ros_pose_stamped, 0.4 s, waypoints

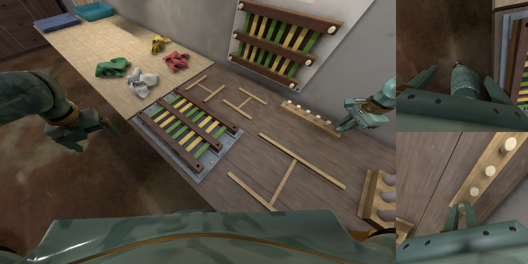R 455 -628 49, 1 0 -100, 100 0 1, 16. L 376 323 128, 0 0 -100, 39 -92 0, 110. Base. Camera 153 -2 517, 54 -2 -84, -3 -100 0
right_pose: {position: {x: 0.4549, y: -0.6278, z: 0.0487}, orientation: {x: 0.708, y: 0.706, z: 0.003, w: 0.002}}
right_gripper: {position: 0.0165}
left_pose: {position: {x: 0.3760, y: 0.3232, z: 0.1279}, orientation: {x: -0.980, y: -0.200, z: -0.001, w: 0.001}}
left_gripper: {position: 0.1100}
base: {forward: 0.0000, left: 0.0000, turn_left: 0.000}

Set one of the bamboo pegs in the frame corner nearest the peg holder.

right_pose: {position: {x: 0.4552, y: -0.6148, z: 0.1054}, orientation: {x: 0.709, y: 0.705, z: 0.003, w: 0.002}}
right_gripper: {position: 0.0001}
left_pose: {position: {x: 0.3761, y: 0.3234, z: 0.1278}, orientation: {x: -0.980, y: -0.200, z: -0.001, w: 0.001}}
base: {forward: 0.0000, left: -0.0002, turn_left: 0.000}
